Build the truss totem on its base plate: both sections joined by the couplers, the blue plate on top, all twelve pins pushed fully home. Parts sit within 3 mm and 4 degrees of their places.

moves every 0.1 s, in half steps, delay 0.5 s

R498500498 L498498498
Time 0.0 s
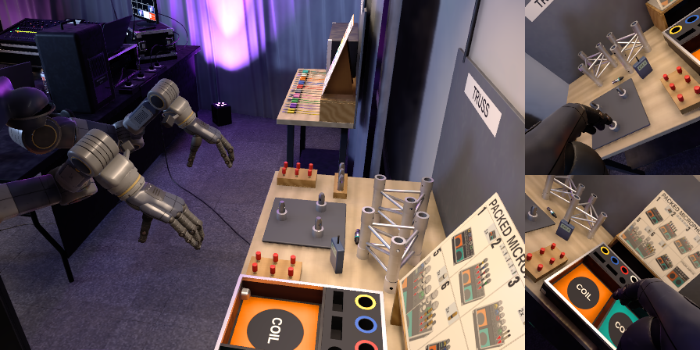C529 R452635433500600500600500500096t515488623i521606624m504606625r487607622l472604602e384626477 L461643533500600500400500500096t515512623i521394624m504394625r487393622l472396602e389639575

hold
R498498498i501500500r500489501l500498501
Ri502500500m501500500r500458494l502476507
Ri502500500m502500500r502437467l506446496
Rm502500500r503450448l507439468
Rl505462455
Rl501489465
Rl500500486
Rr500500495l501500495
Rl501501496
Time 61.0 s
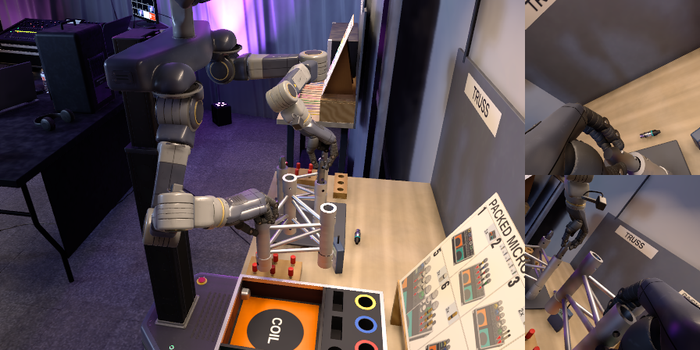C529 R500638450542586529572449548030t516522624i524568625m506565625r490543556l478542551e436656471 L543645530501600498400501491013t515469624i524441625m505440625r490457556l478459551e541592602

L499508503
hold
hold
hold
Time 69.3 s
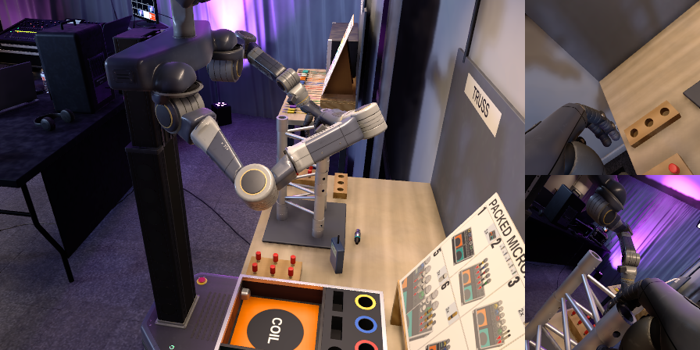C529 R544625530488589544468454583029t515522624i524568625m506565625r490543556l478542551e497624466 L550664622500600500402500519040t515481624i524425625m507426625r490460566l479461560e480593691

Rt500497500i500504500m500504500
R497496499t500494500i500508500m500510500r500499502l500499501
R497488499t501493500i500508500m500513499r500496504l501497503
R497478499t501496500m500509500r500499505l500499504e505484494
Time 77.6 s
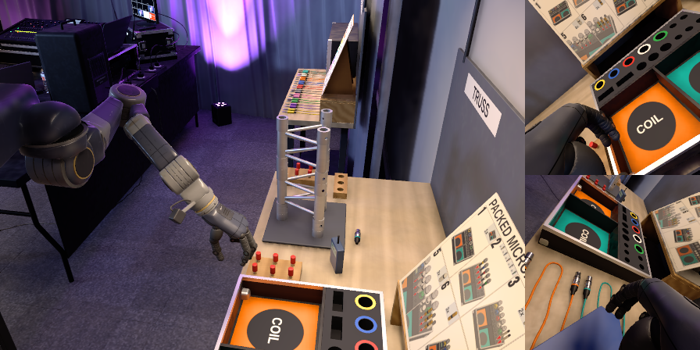C529 R491675294500600501549500587050t515514624i524579625m506579625r490541566l479539559e406629278 L481664448500600500402500518040t515481624i524425625m507426625r490460566l479461560e411593516

hold
R505508503
R510518499
R514522498499498498500
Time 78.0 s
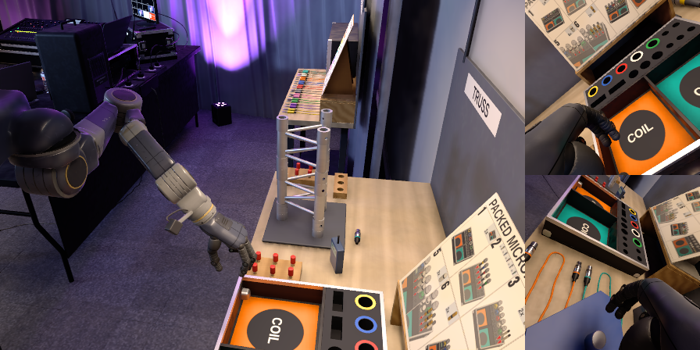C529 R491674288499600500549500587050t515514624i524579625m506579625r490541566l479539559e406629272 L481664442500600500402500518040t515481624i524425625m507426625r490460566l479461560e411593510

R512518498
R507510502
hold
hold
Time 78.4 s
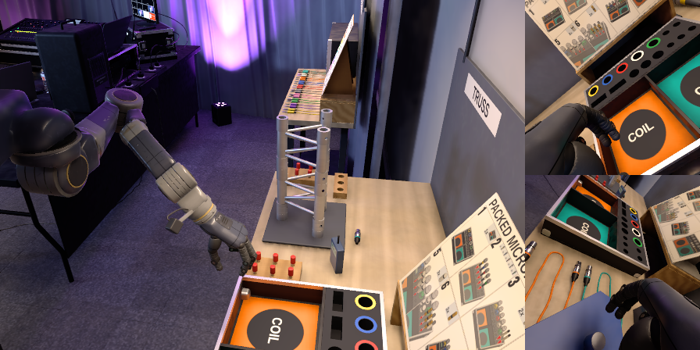C529 R492676289499600500548501587050t515514624i524579625m506579625r490541566l479539559e407629274 L481664443500600500402500518040t515481624i524425625m507426625r490460566l479461560e411593511

hold
hold
hold
hold
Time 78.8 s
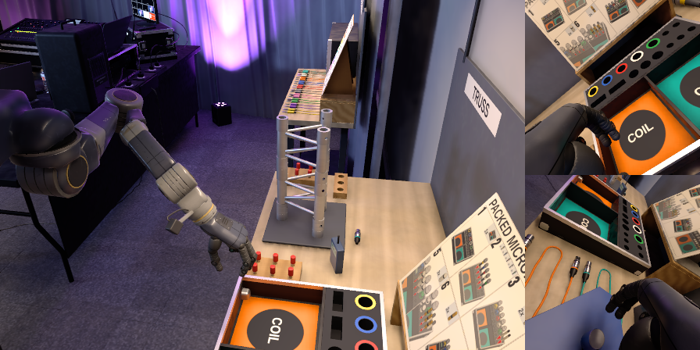C529 R494679289500600499548500588050t515514624i524579625m506579625r490541566l479539559e409630275 L481664443500600500402500518040t515481624i524425625m507426625r490460566l479461560e411593511

R499500498
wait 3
R498510501t500505500i500495500m500495500
R499524498502500499500
R499536498t500505500i500495500m501495500
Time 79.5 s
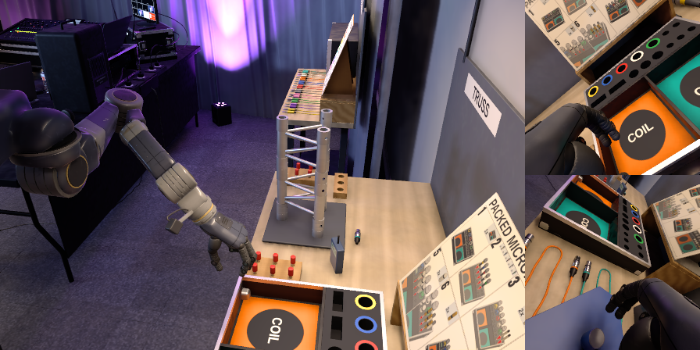C529 R494679288500600499548500588050t515514624i524579625m506579625r490541566l479539559e409630275 L481664443500600500402500518040t515481624i524425625m507426625r490460566l479461560e411593511

R499540498t500504500i500495500m501495500
R497536499t500504500i500495500m500495500
R498526501i500495500m500495500
R498512501t500504500i500495500m500495500
R498502501i500495500m500495500
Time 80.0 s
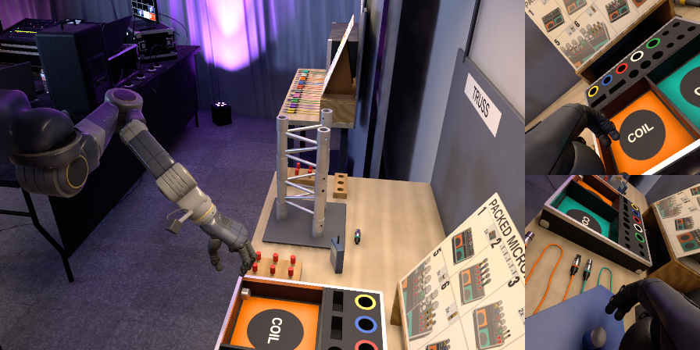C529 R494683288500600500548500588042t515518624i524575625m506575625r490541566l479539559e410631276 L481664443500600500402500518040t515481624i524425625m507426625r490460566l479461560e411593511

Rt500504500i500495500m500495500
Rt500504500i500495500m500495500
Rt500504500i500495500m500499500
Rt499500500i499499500m500499500
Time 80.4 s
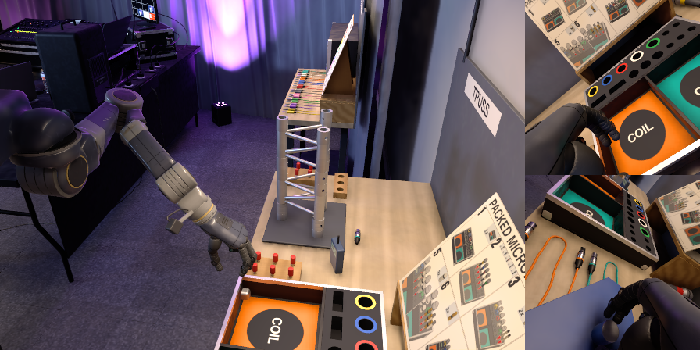C529 R494690288500600500548500588032t515522624i524569625m506569625r490541566l479539559e410633278 L481664443500600500402500518040t515481624i524425625m507426625r490460566l479461560e411593511

Rt500506499i499497499m500496499
Rt501512497i498494498m499493497r500500497l500500498
Rl501500497
Rt501512497i499492498m500492497r500500497
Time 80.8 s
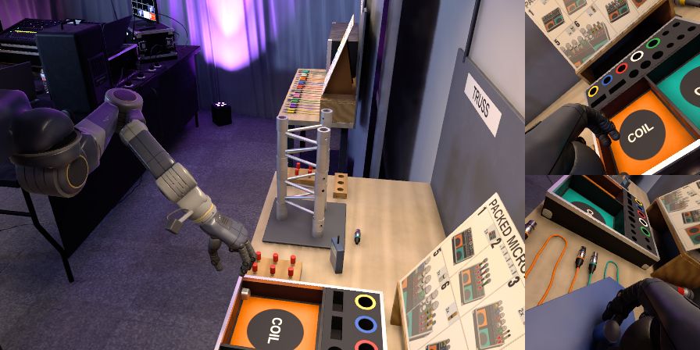C529 R494690288500600500548500588023t515526624i524563626m507564626r490541566l479539559e410634278 L481664443500600500402500518040t515481624i524425625m507426625r490460566l479461560e411593511

Rt501512497r500500497l501501497
hold
R497490499t501513497r500500497l500500498
R498480501r500500497l500500498
R497462505500500500500t501515496i498492497m499492497l500500498e498484488
R494444514t501517495i498491497r499501498l500501498
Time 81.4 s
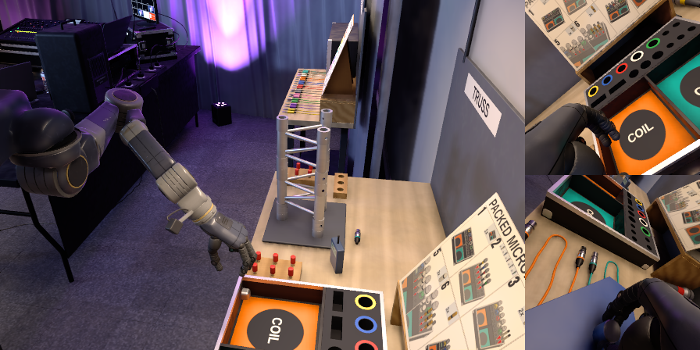C529 R494690288500600500548500588021t515527624i524563626m506563625r490540562l480539556e410634278 L481664443500600500402500518040t515481624i524425625m507426625r490460566l479461560e411593511

R489426531500502500500t501518495m499491497r499501498
R483418545500504500500m500492497l500501499
R478414557500506500500r500501499l500501499
R476414564e487484485
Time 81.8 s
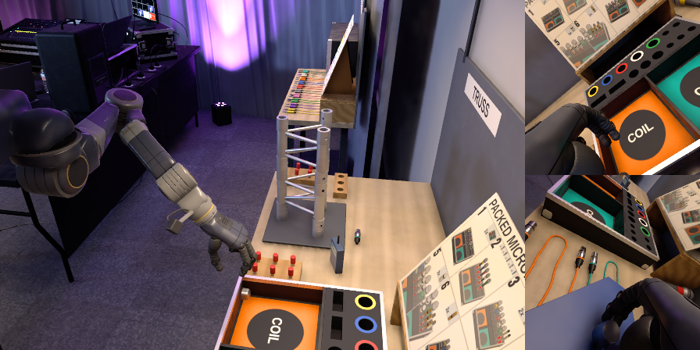C529 R494688288500600500548500588021t515527624i524563626m507563625r491540559l479539553e410632277 L481664442500600500402500518040t515481624i524425625m507426625r490460566l479461560e411593511

R476412566500504500500e493478485
R476412566500506500500r500501499l500501499e498478488
R476414566502506499500e508476491
R475414568503504501500e514472491
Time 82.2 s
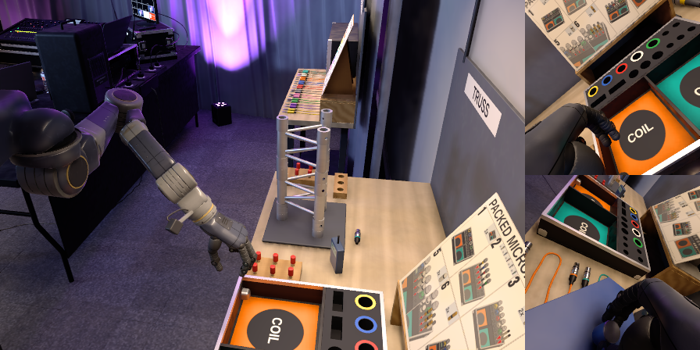C529 R492673295500600500550500587020t515527624i524562626m506563626r490541557l479541552e405631273 L481664442500600500402500518040t515481624i524425625m507426625r490460566l479461560e411593511

R475412568501504502500e521466493
R476412566500506500500e526462496
R476412566e529460497
R475414567502504499500e534452500
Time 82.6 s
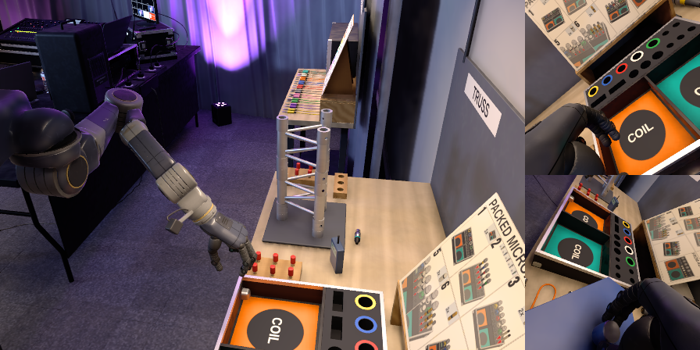C529 R487654310500600500553500585020t515527624i524562626m506563626r490542556l478542551e405626270 L481664443500600500402500518040t515481624i524425625m507426625r490460566l479461560e411593511

R476412566500506500500e539444503
R476412566501506502500e542442508
R476412566500504500500e544440514
R476414566502504499500e543436518
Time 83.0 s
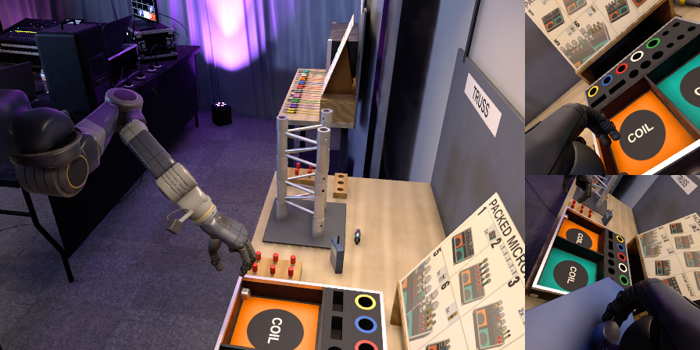C529 R482636324500600500556500583020t515527624i524562626m506563626r490543556l478542550e410618269 L481664443500600500402500518040t515481624i524425625m507426625r490460566l479461560e411593511

R474414565502506499500e543430524
R474412565500506500500
R474412565500506500500
R476414564e535424539
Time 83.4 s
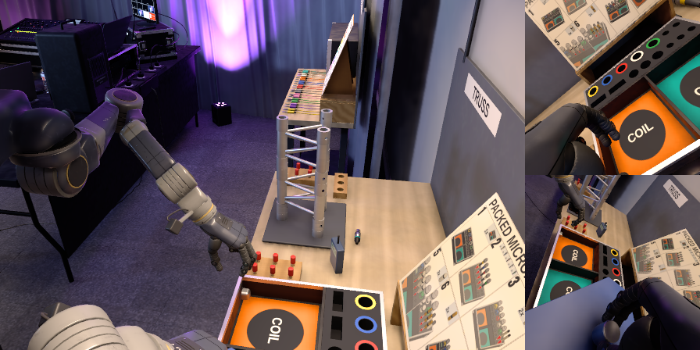C529 R478618339500600500559500581020t515527624i524562626m506563626r490543556l478542550e419605271 L481664443500600500402500518040t515481624i524425625m507426625r490460566l479461560e411593511

R477418562500504500500e529426541
R478424557500504500500e524432543
R482442543502504499500
R487460525
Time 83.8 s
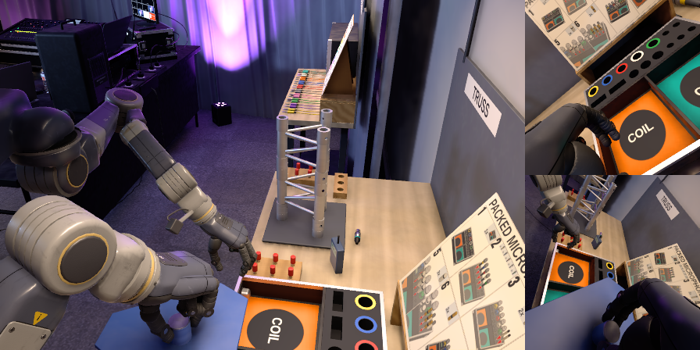C529 R473599353500600500562500578020t515527624i524562626m506563626r490543556l478542550e428589277 L481664443500600500402500518040t515481624i524425625m507426625r490460566l479461560e411593511

R492478509
hold
hold
R497498499
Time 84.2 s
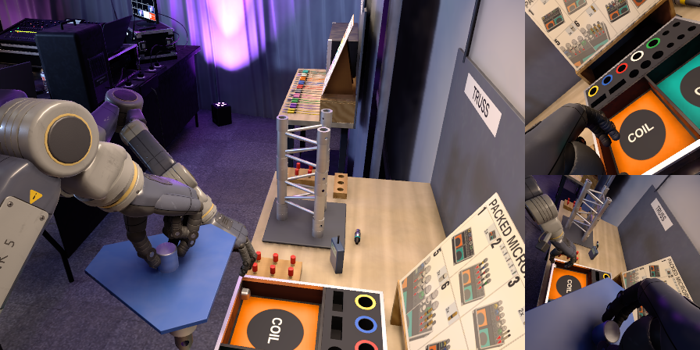C529 R468583367500600500565500576020t515527624i524562626m506563626r490543556l478542550e433575286 L481664443500600500402500518040t515481624i524425625m507426625r490460566l479461560e411593511

hold
hold
hold
R495496497
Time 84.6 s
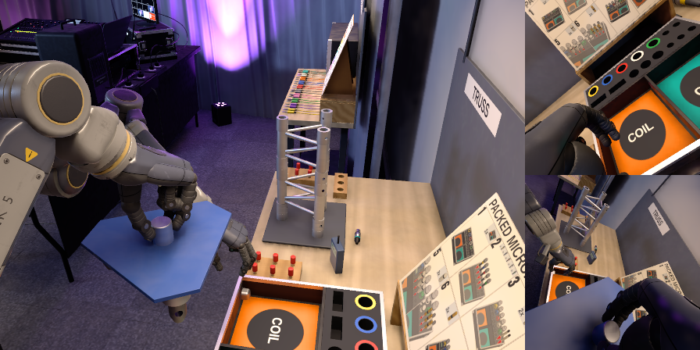C529 R468580369500600500565500576020t515527624i524562626m506563626r490543556l478542550e434573287 L481664443500600500402500518040t515481624i524425625m507426625r490460566l479461560e411593511

hold
hold
hold
Re508508506
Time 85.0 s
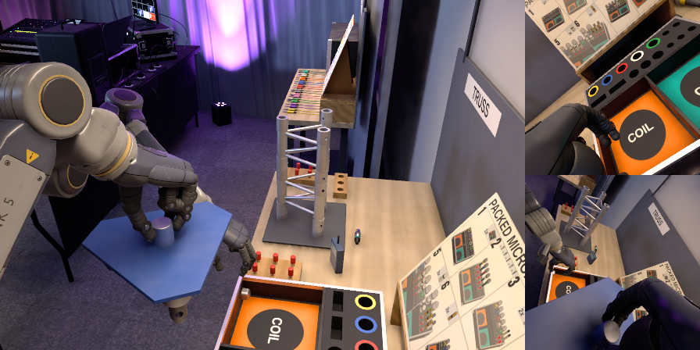C529 R468580369500600500565500576020t515527624i524562626m506563626r490543556l478542550e434573287 L481664443500600500402500518040t515481624i524425625m507426625r490460566l479461560e411593511

Re522526516
Re531536526
Re530534528
hold
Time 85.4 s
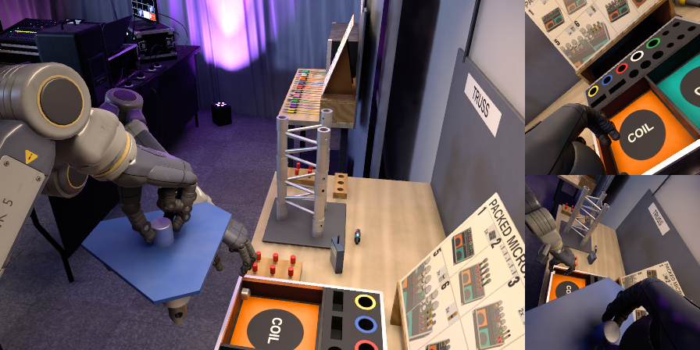C529 R467580369500600500565500576020t515527624i524562626m506563626r490543556l478542550e434573287 L481664443500600500402500518040t515481624i524425625m507426625r490460566l479461560e411593511

hold
R495496497
hold
hold
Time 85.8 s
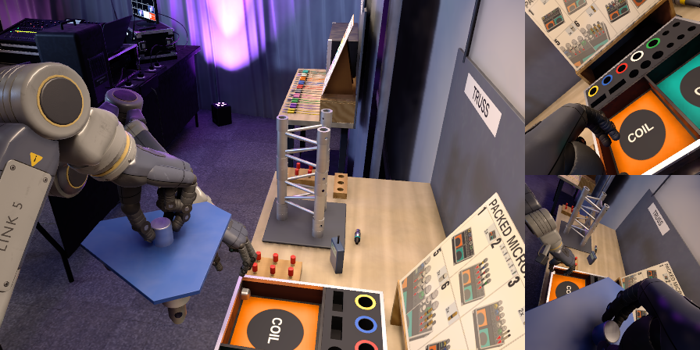C529 R468580369500600501565499576020t515527624i524562626m506563626r490543556l478542550e439580292 L481664443500600500402500518040t515481624i524425625m507426625r490460566l479461560e411593511

hold
B499503500
B498509500
B497517500
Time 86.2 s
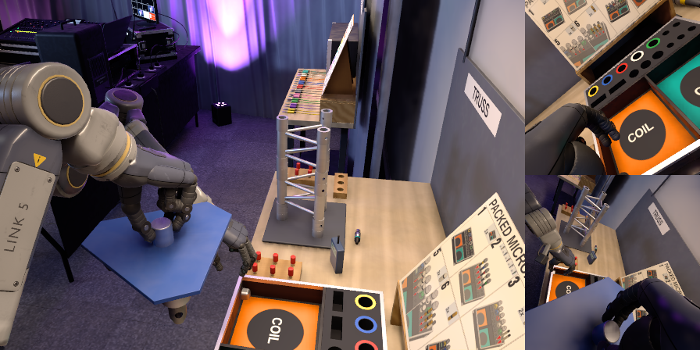C529 R467580369500600500565500576020t515527624i524562626m506563626r490543556l478542550e439581292 L481664443500600500402500518040t515481624i524425625m507426625r490460566l479461560e411593511

B496524500
R497496509498500501500 B495530500
B494535500
B493540500
B492545500
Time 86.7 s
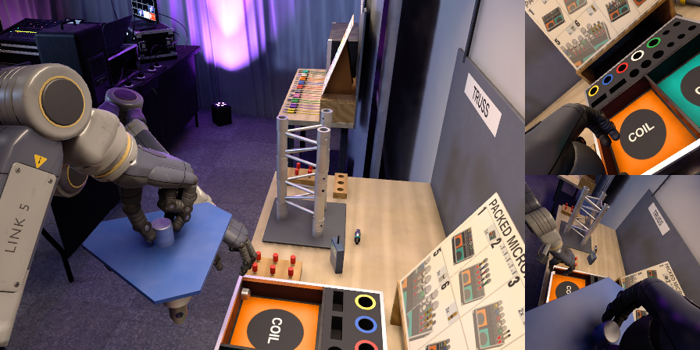C529 R467580370500600501565499576020t515527624i524562626m506563626r490543556l478542550e439581296 L481664444500600500402500518040t515481624i524425625m507426625r490460566l479461560e411593514

B491550500
B491554500
B490558500
B489561500
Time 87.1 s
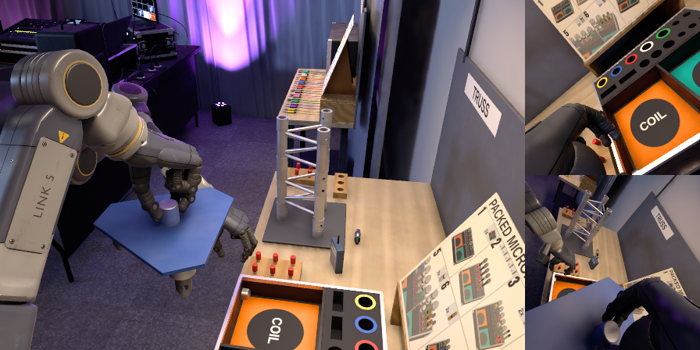C529 R468580385500600500565500576020t515527624i524562626m506563626r490543556l478542550e440580311 L482664459500600500402500518040t515481624i524425625m507426625r490460566l479461560e411593530

B489563500
B489565500
B489566500
B488566500
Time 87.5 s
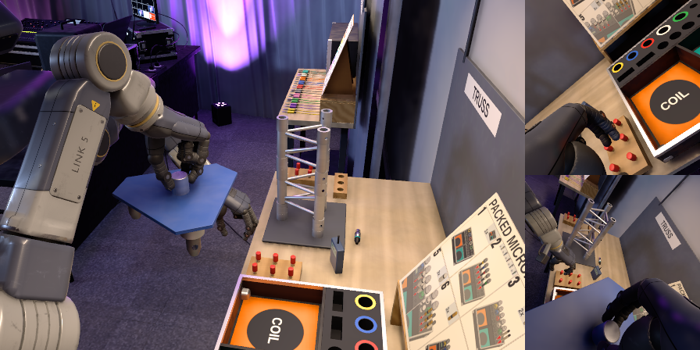C529 R468580408500600500565500576020t515527624i524562626m506563626r490543556l478542550e440580335 L482664482500600500402500518040t515481624i524425625m507426625r490460566l479461560e412593554

B488565500
B488565500
B489564500
B489561500
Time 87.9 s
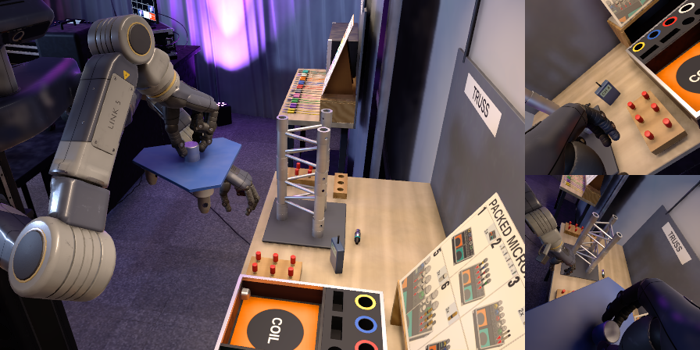C529 R469580437500600500565500576020t515527624i524562626m506563626r490543556l478542550e441580364 L483664511500600500402500518040t515481624i524425625m507426625r490460566l479461560e413593583

B490558500
B491555500
B491551500
B492546500
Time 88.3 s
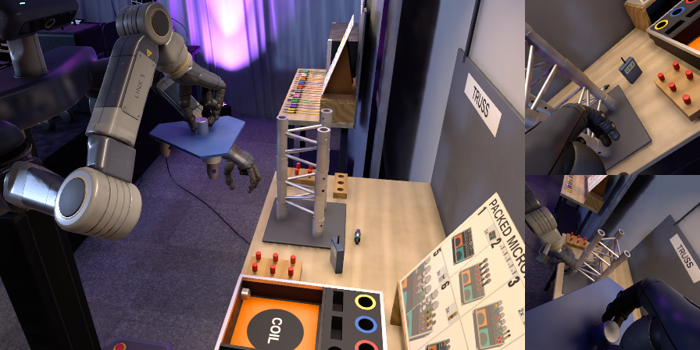C529 R469580467500600500565500576020t515527624i524562626m506563626r490543556l478542550e441580393 L483664540500600500402500518040t515481624i524425625m507426625r490460566l479461560e413593612

B493541500
B494536500
B494530500
B496524500
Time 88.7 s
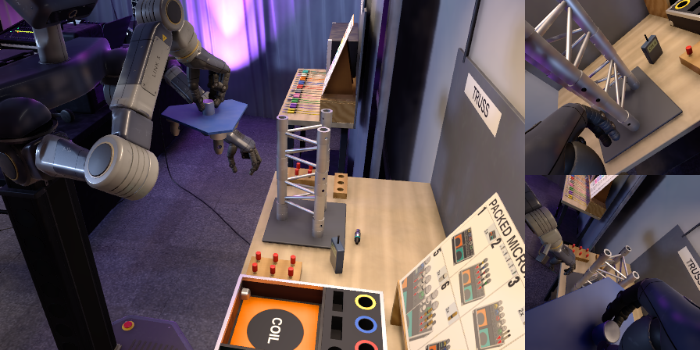C529 R470580492500600500565500576020t515527624i524562626m506563626r490543556l478542550e442581418 L484664566500600500402500518040t515481624i524425625m507426625r490460566l479461560e414593637

B497517500
B498511500
hold
B504504500
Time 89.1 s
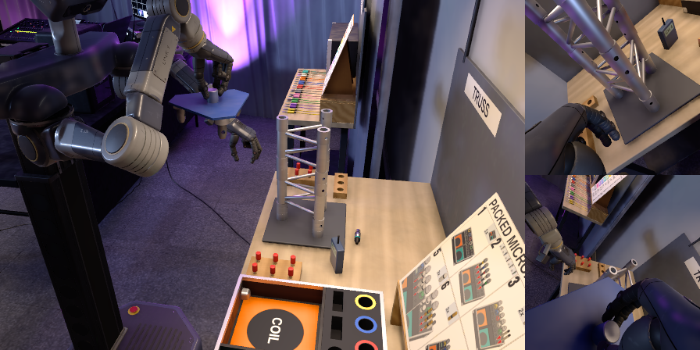C529 R470580510500600500565500576020t515527624i524562626m506563626r490543556l478542550e442581434 L484664584500600500402500518040t515481624i524425625m507426625r490460566l479461560e414593653

B512509500
R501496502 B522518500
B530525500
B537531500
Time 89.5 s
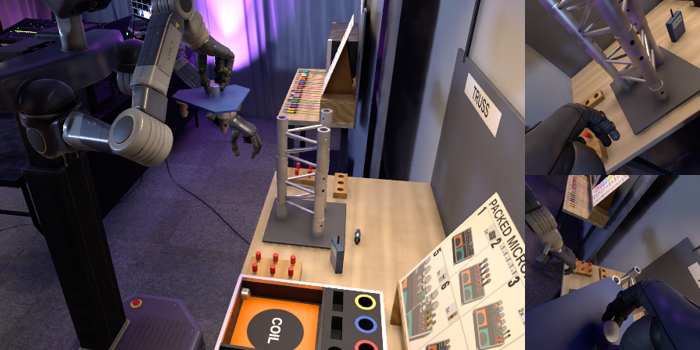C529 R470580517500600500565500576020t515527624i524562626m506563626r490543556l478542550e442581440 L484664591500600500402500518040t515481624i524425625m507426625r490460566l479461560e414593658

B543536500
B547539500
B549540500
B549540500
